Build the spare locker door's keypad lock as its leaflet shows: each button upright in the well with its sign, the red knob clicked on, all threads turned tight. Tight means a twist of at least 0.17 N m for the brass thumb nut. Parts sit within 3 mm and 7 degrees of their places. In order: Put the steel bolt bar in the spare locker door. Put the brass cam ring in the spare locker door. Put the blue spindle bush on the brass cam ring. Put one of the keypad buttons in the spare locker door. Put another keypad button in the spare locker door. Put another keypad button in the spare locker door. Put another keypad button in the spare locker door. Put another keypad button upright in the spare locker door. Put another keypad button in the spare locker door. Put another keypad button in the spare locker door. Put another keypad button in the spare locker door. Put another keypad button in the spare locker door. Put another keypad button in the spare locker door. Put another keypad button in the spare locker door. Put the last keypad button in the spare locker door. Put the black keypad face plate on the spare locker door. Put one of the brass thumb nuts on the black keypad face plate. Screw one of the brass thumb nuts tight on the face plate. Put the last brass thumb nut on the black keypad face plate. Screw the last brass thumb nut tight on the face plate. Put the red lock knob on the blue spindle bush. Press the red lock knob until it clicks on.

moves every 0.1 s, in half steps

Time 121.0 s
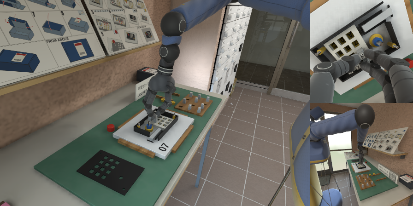C529 R506614437486599496411485457002t500487677i515514678m485509677e589490512

Rt500498500i500502500m500503500
Rt500496500i500503500m500504500
Ri500503500m500504500
Ri500502500
Ri500500499m500503501
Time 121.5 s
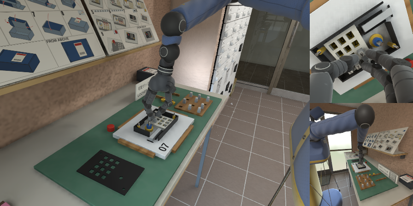C529 R506614437486599496411485457010t500483677i515518679m485512677e589490512

Ri500499500m500503501
Rm500503501
Rm500504501
hold
hold
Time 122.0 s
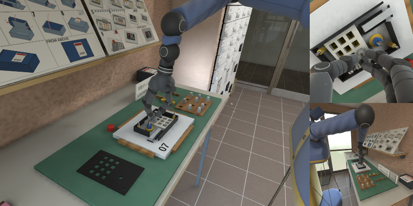C529 R506614438486599496411485457010t500482677i515517679m485513677e589490512

R502484499
R505468503t500497500i500502500m500507502
R524458520m500505501e545478511
R545458537m500503500e575478520
R565472557502498499500e598494528
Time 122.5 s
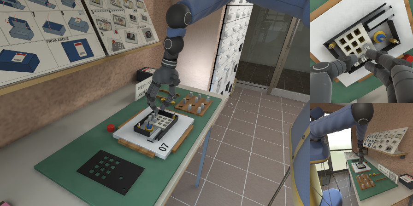C529 R511607442486599496411485457017t500480677i515519679m485519678e598485514

R577486572e618510530
R584494580e633518528
R588496581502498499500e635520520
R590498581e637524512
R588498581502498499500e638530506
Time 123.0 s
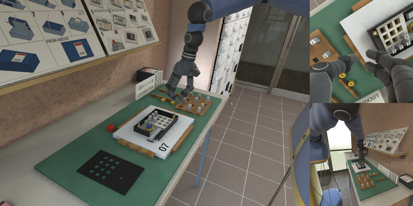C529 R534605464486599497412486455017t500480677i515519679m485519678e634489520

R581510575503498497500e625534503
R569522564e599534497
R547536544e564530497
R527544523e533526498
R510538509e508518500
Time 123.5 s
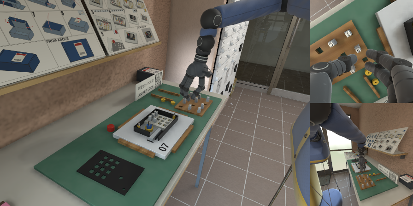C529 R550613480487599498412488454017t500480677i515519679m485519678e656497520

R502524500e504512501
R501508496
hold
hold
hold
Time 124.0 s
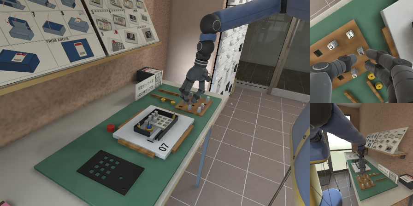C529 R551617480488599498412488454017t500480677i515519679m485519678e656498520

R499508498500498500500t500502499i500498499m500498500
R499520498t500504499i500496499m500499500
R500522498t500502500i500498500m500498501
R500518498t500502500i500498500m500499500
R501508496t500499500i500501500m500499500
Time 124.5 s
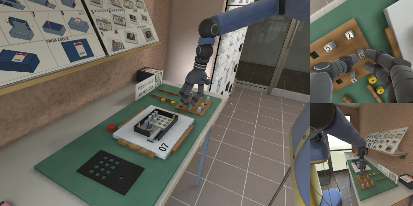C529 R550622480488599498412488454012t500482677i515516678m485517678e654500520

R501500496
hold
Rt500504500i500496500m500496500
Ri500495500m500495500
Rt500504500i500495500m500495500
Rt500505500i500495500m500495500
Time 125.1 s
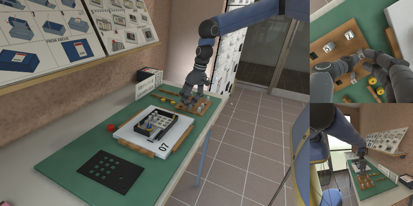C529 R550622480488599498412488454006t500485677i515514678m485513678e654500520

Rt500499500i500500499m500495500
Rt500499500m500495500
Rt500503498i500496498m500499499
Ri500496499
hold
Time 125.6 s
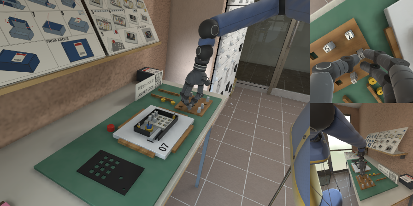C529 R550622480488599498412488454003t500486676i515513678m485508677e654500520

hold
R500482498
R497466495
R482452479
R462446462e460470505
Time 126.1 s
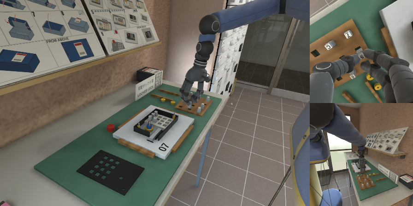C529 R549616478487599498412488454003t500486676i515513678m485509677e654498520

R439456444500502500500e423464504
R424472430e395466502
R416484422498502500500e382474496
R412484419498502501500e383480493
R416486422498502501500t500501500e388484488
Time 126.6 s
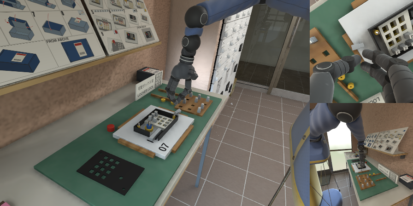C529 R528609461487599497411487455000t500488675i515511677m485509677e623489519

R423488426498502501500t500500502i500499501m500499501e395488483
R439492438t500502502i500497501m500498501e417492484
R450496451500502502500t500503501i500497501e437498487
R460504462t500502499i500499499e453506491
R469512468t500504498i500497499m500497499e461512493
